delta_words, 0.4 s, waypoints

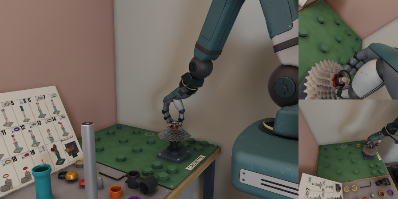R 91 264 872, 7 99 8, -68 -1 74, 36, tips 15 21 124, 21 71 125, 4 72 125. Base. Camera 405, 0 20 98, 100 1 0

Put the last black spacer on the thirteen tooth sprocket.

R left 1 down 9 near 1 tipaway 0 close 15t500505499i500496499m500498500 B500500500
